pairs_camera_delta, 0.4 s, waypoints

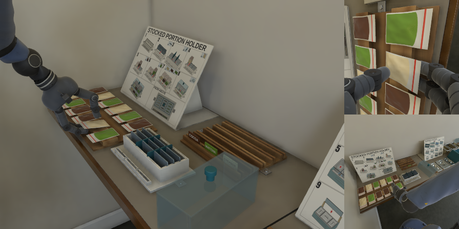R -270 18 1060, 47 61 64, -69 70 -16, 39, tips 0 -31 176, 15 30 178, -15 31 178. Base. Camera 518, -1 -90 -44

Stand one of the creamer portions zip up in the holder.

position x=-4 y=+5 z=-1 rotation rx=+0.0 ry=+0.1 rz=-0.1 grip=-15 thumb thumb_x=+0 thumb_y=+6 thumb_z=+0 index index_x=+0 index_y=-9 index_z=+0 middle middle_x=+0 middle_y=-9 middle_z=+0 | base forward=+0 left=+0 turn_left=+0.0
